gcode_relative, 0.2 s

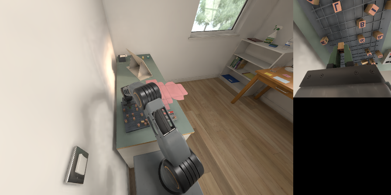R 574 188 77, 0 0 -100, 2 -100 0, 14. Base. Head -11 46. Camera 19 151 746, 68 -14 -72, -20 -98 0

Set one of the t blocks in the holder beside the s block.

G91 G1 X-16.9 Y-39.2 Z4.8 A0.2 B-0.2 C-10.6 S8.9
